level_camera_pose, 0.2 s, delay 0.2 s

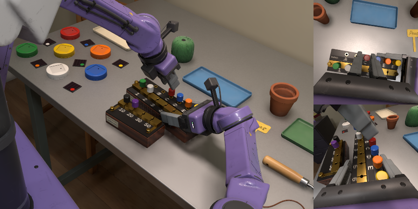R 91 686 846, -62 40 68, 74 0 68, 75. L 70 628 901, 37 86 35, 68 1 -73, 22. Camera 732, 3 62 78, 100 -5 0
R523672462438540568574500568075 L517657475537586535568501427022

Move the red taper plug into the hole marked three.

R523675462438541567574500567065 L519663476537586534568500427022
